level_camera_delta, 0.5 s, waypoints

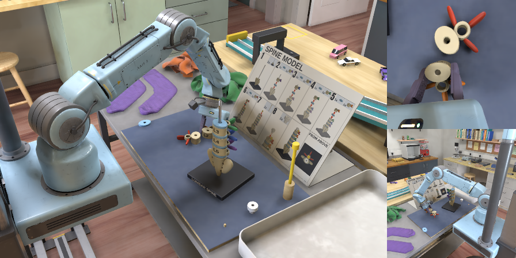R 18 842 1180, -25 86 -45, -87 0 49, 43. Base. Camera 871, -1 58 82, 100 2 0

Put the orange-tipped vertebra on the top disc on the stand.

R504448485500500500491 B500500500
